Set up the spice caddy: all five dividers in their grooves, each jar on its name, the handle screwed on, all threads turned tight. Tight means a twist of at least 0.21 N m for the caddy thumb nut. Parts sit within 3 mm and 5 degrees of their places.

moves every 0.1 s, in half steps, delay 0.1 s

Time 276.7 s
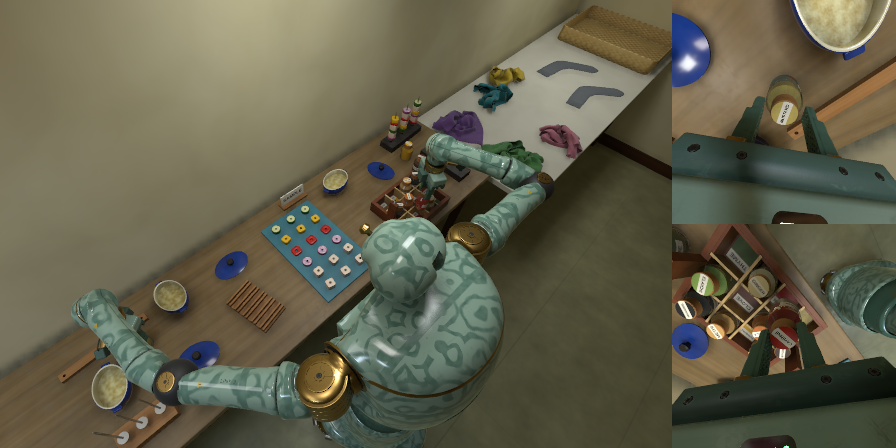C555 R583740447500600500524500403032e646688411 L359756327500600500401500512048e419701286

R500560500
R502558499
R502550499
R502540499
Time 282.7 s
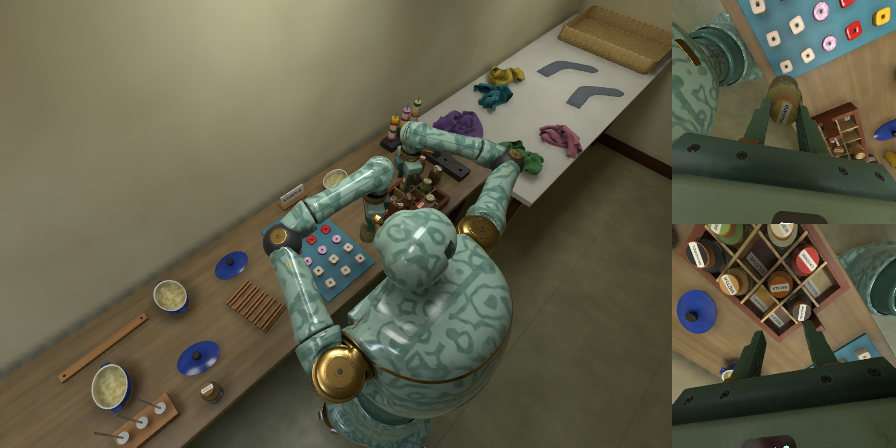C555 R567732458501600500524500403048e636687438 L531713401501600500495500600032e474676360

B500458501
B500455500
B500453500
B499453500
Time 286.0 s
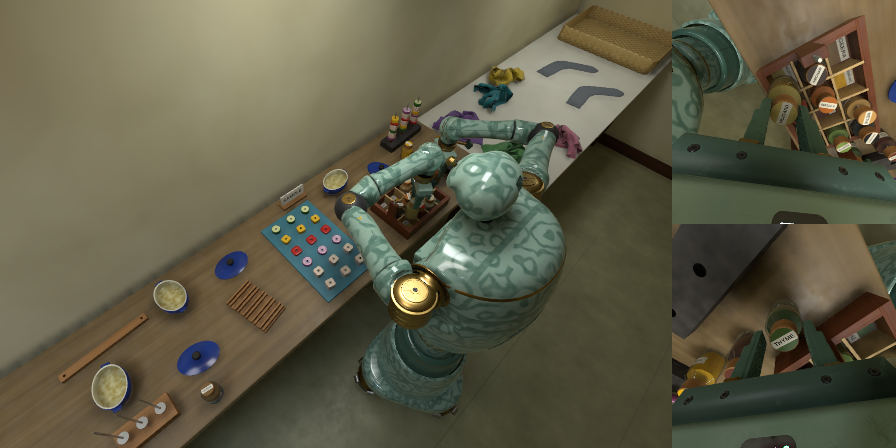C555 R608760497500600500524500403048e677693474 L571740438500600500494500600032e513698397

L502556499
L502550499
L502540499
L500522497
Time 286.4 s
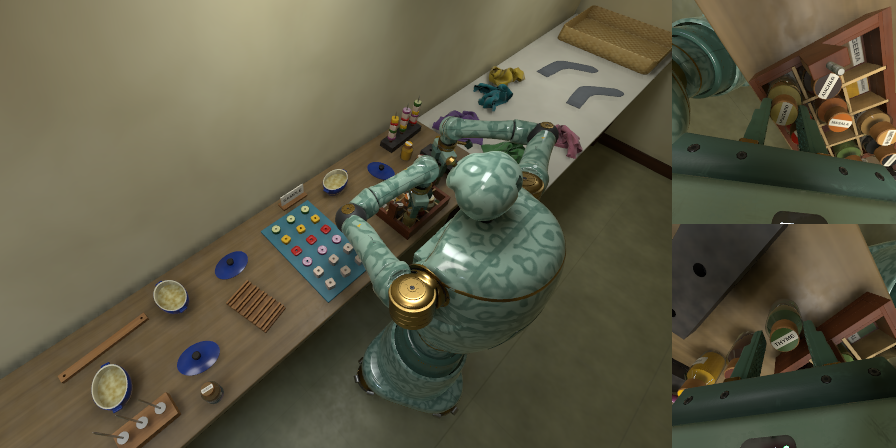C555 R608760497500600500524500403048e677693474 L571752438500600500494500600032e514708395

L500506497
hold
hold
R500500497500500500460 L502498499500502500516
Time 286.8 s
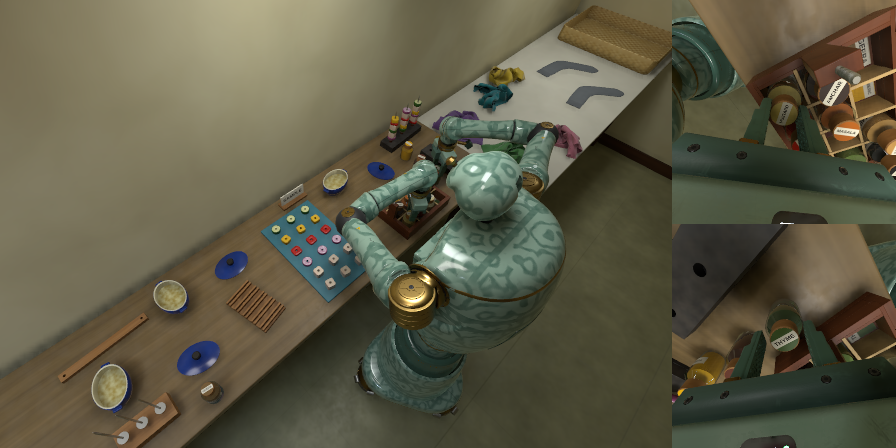C555 R608760497500600500524500403048e677693474 L571755438500600500494500600032e514709395

R500498497500500500460
R500498500500500500466
hold
R500480500 L499480498
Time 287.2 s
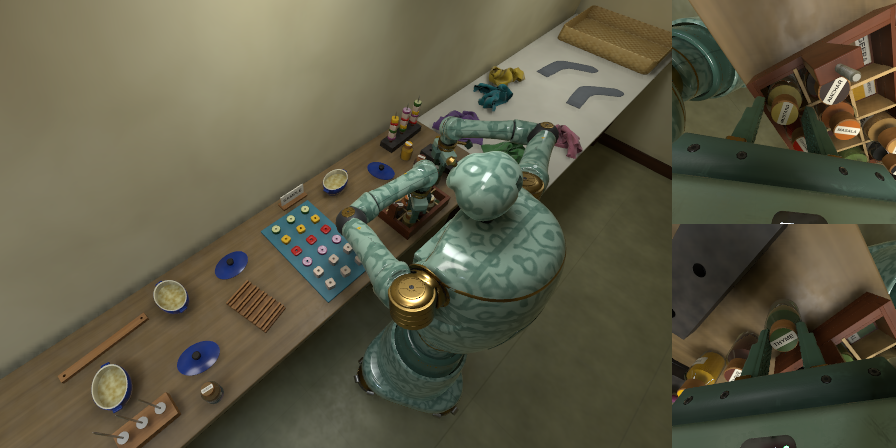C555 R608760497500600500524500403032e677693474 L572754438500600500495500600048e514708395

R500446497 L497446500
R500416497 L490420490500498500500
R500396497 L476410476500496500500e467432493
R505394491500496500500 L454424458500496500500
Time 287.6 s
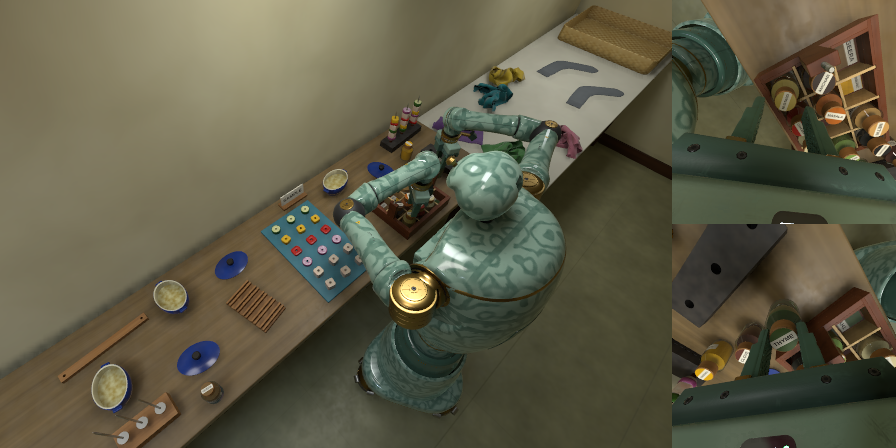C555 R609743497500600500524500403032e678690473 L569739436500600500494500600048e510696395

R517400479500492500500 L435454437500494500500
R532428460499484498500 L423482426497492500500
R543464432499472498500 L419496421497492500500e417496433
R535490419500464500500 L419504421497492500500e420506425
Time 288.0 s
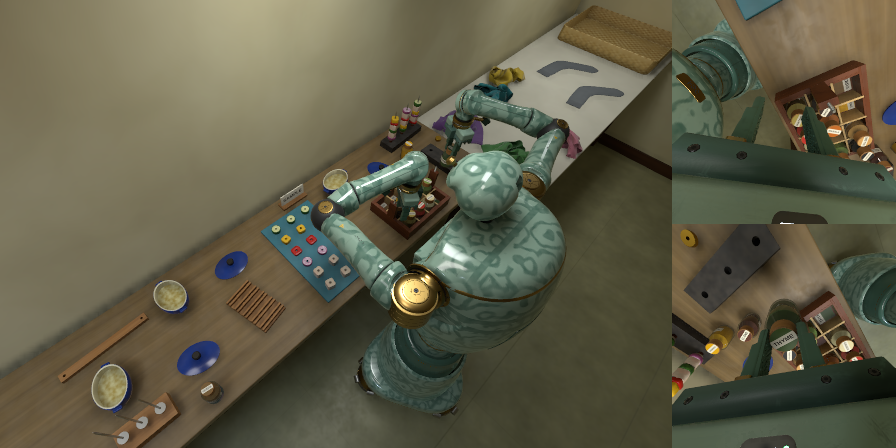C555 R614728490500600500533500406032e681687471 L556733423500600501490499599048e497690388

R511498417500462500500 L419506421497492500500e424506417
R479500422499462498500 L419506421498490501500e432504411
R446500428499462498500 L419506421498490501500e433506400
R437508443499468498500 L418508422497492500500e443508392
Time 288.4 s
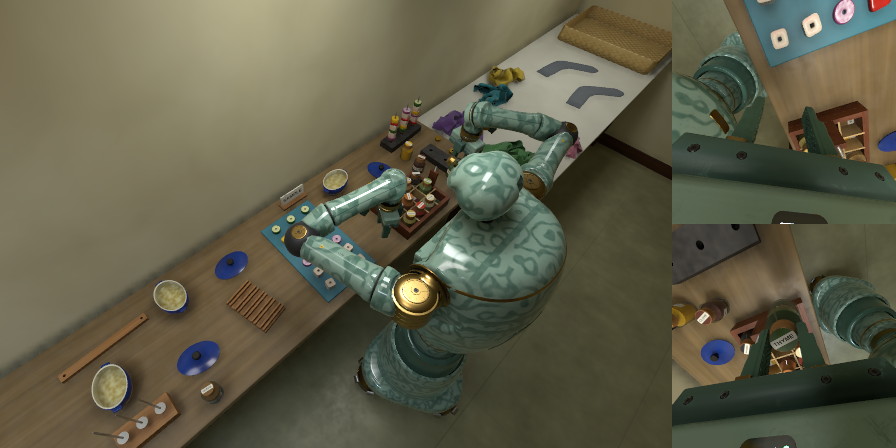C555 R613728473500600501558501419032e686687467 L538734406500600501483499599048e481692370

R449526461500478500500 L417508421497492500500e451508383
R470530478500488500500 L419506421498492501500e460508376
L422506421498492501500e472510369
L422504421498492501500e484508364
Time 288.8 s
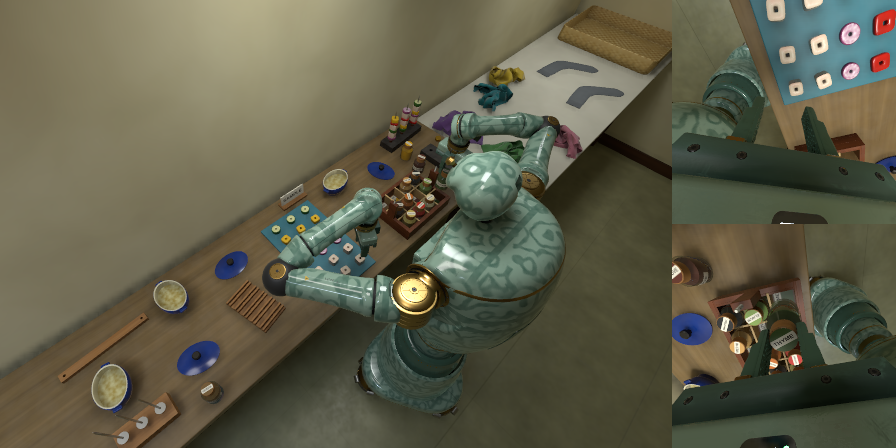C555 R604733466501600500569500428032e675687475 L521735389500600501477499597048e469694344

L421506420497492500500
R500500497 L419508421497492500500
L418508422498492501500
L419506421498492501500
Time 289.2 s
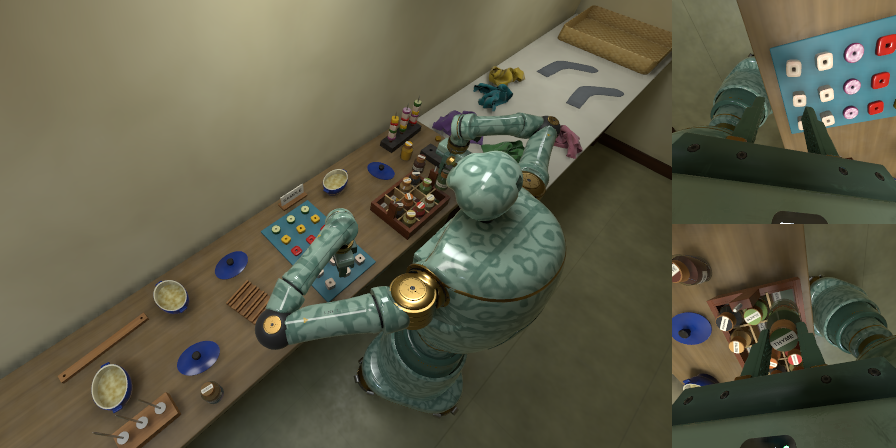C555 R604733466500600500569500428032e675687475 L501736370501600501471499596048e470695305

L419506421498492501500
L418506422498492501500
L419506424498492501500
L421506422498492501500
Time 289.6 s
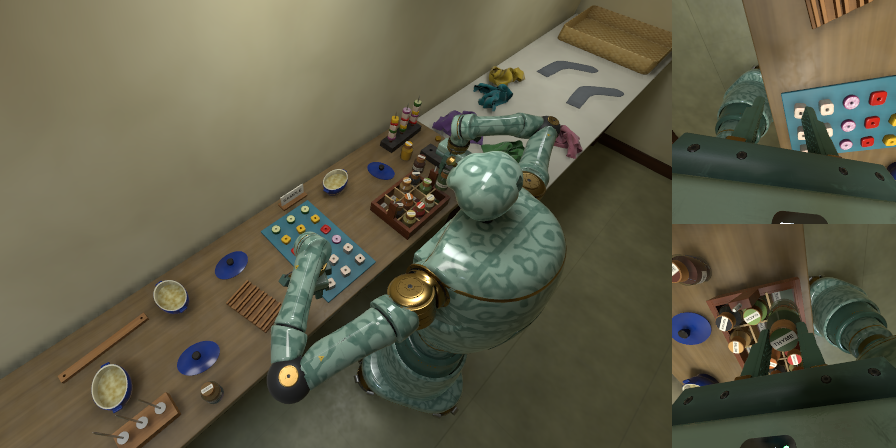C555 R604733466500600500569500428032e675687475 L485737355501600501466500594048e479691286

L421506422498492501500
R500498500 L418506422498492501500
L419506424498492501500
L422504424500492503500
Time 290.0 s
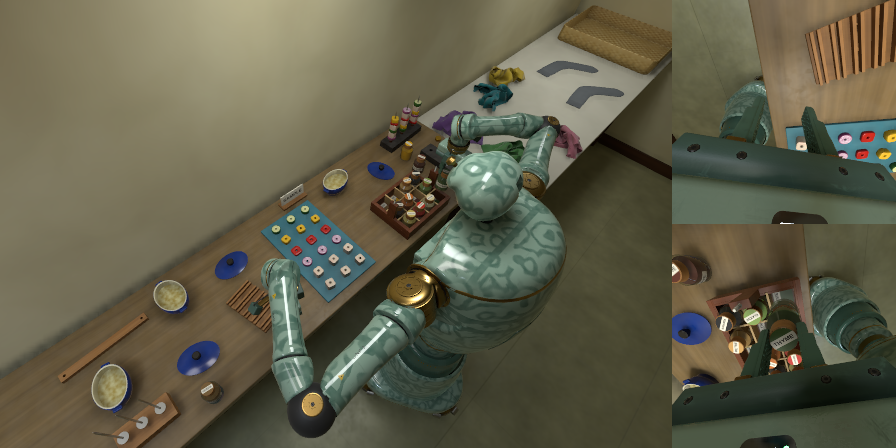C555 R604733466500600500569500428032e675687475 L468739338501600500460500592048e490684271

L422504424500492503500e527498476
L421506422498492501500e514500489
L419506424498492501500e506500495
L419506424498492501500e498502501
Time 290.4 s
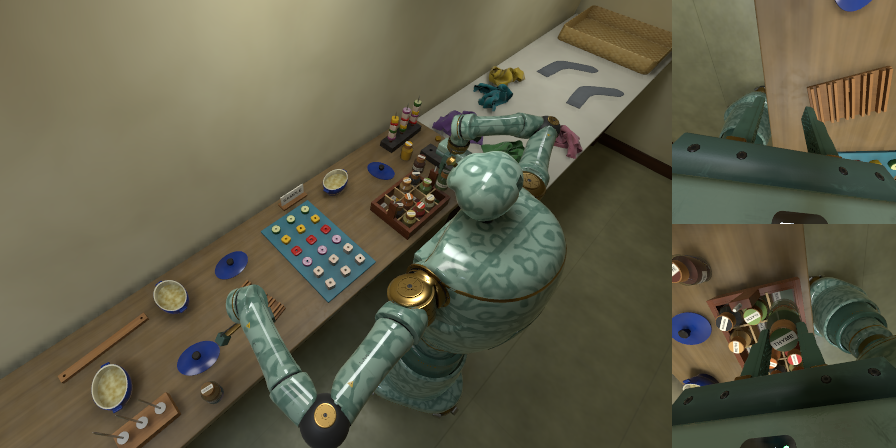C555 R604733466500600500569500428032e675687475 L448740319500600500454500589048e497682265

L418504425498492501500e494506505
L420506425498492501500e487508510
L422506427498492501500e481514515
L425504432498494501500
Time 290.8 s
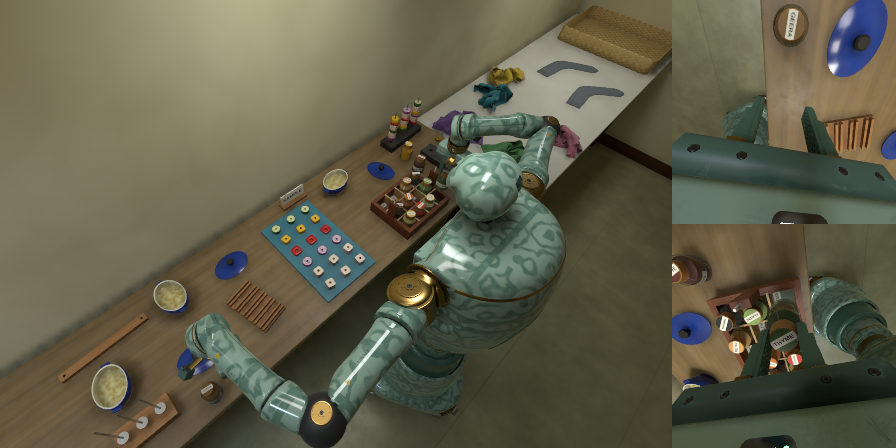C555 R604733466500600500569500428032e675687475 L431741301500600501448500585048e494684267

L436504441498494501500
L456504461
L480502485
hold
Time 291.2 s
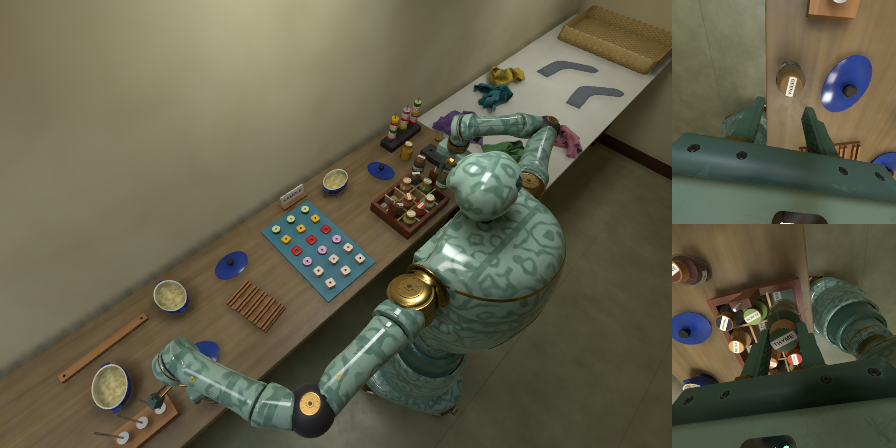C555 R604733466500600500569500428032e675687475 L421742292500600501446500584048e490686271

hold
hold
hold
R500520500 L488530502
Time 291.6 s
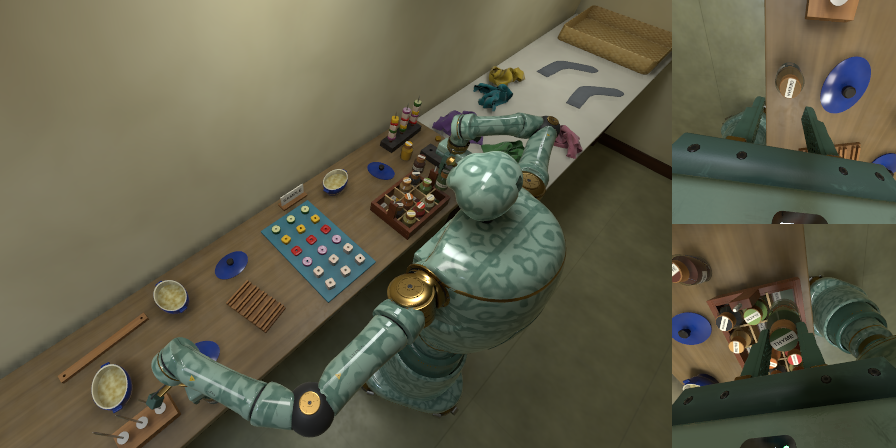C555 R604733466500600500569500428032e675687475 L421742292500600500446500584048e490686271

R500542500 L480560501
R498556501 L484568500
R500562500 L494560499
R502562499 L500534500
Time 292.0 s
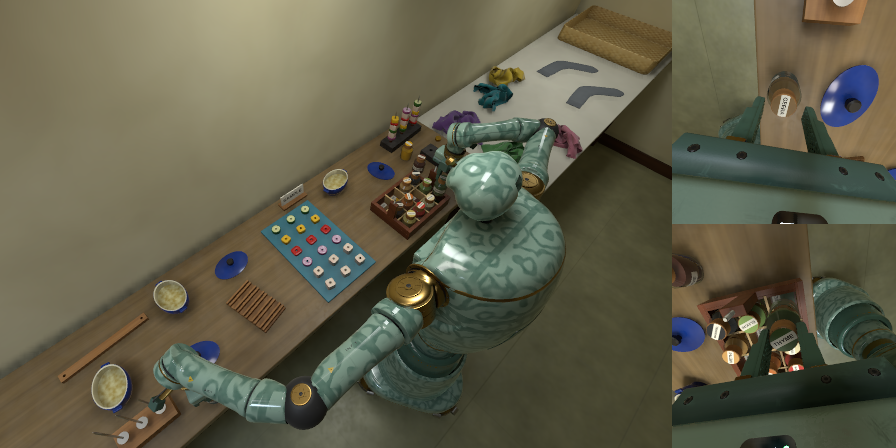C555 R604745466501600500569500428032e676691475 L418755293500600500446500584048e486688275

R502556499
R501548502
R501540502
R502524499e503500500
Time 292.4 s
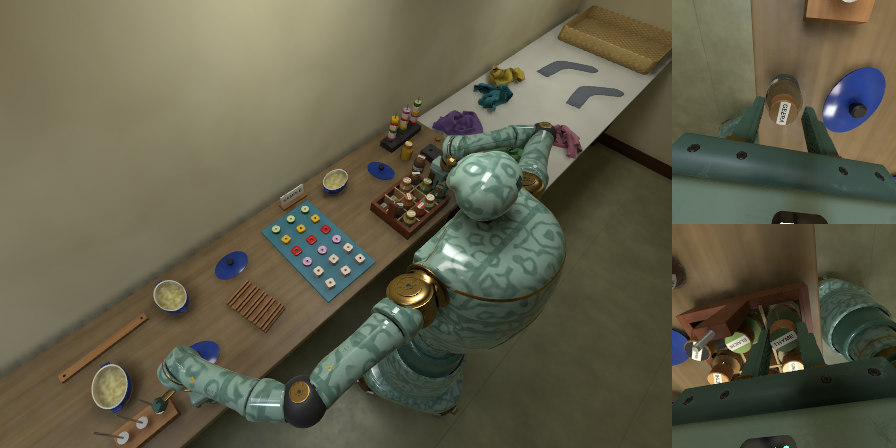C555 R604755466501600500569500428032e676694474 L418757293500600500446500584048e486689275

hold
hold
hold
R500500500500500500516 L500500500500500500460
